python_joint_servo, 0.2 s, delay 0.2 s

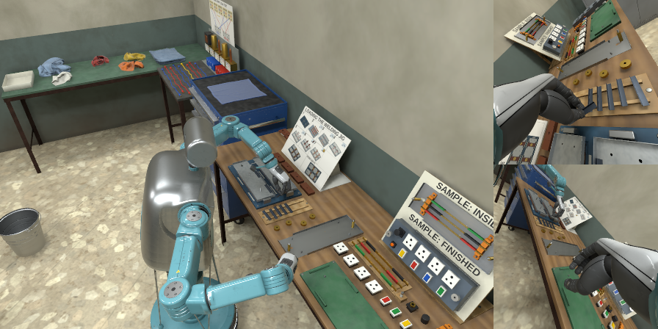R joints 100 106 -74 105 137 -73 -58, 391 -437 192, 15 21 -96, 55 79 26, 22, tips 15 29 124, 22 65 125, 4 65 125. L joints 101 52 -90 123 67 -55 34, 500 120 80, 4 -3 -100, -73 68 -5, 0, tips 14 -39 124, 21 -51 125, 4 -53 125. Torso joints 201. Base. Camera 173 -1203 1198, 10 81 -57, 99 -15 -4
right.servo_j([1.746, 1.845, -1.288, 1.824, 2.398, -1.266, -1.009])
right.gripper.move(0.022)
right.move_thumb(0.015, 0.029, 0.124)
right.move_index(0.022, 0.065, 0.125)
right.move_middle(0.004, 0.065, 0.125)
left.servo_j([1.770, 0.908, -1.565, 2.144, 1.176, -0.968, 0.595])
left.gripper.move(0.000)
left.move_thumb(0.014, -0.039, 0.124)
left.move_index(0.021, -0.051, 0.125)
left.move_middle(0.004, -0.053, 0.125)
torso.move(0.201)
base.move(0.000, 0.000, 0.000)

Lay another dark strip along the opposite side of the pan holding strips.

right.servo_j([1.745, 1.845, -1.289, 1.824, 2.396, -1.265, -1.010])
right.move_index(0.022, 0.066, 0.125)
left.servo_j([1.731, 1.020, -1.525, 1.996, 1.916, -0.928, -0.585])
left.move_thumb(0.017, -0.053, 0.119)
left.move_index(0.020, -0.045, 0.122)
left.move_middle(0.004, -0.049, 0.123)
torso.move(0.202)
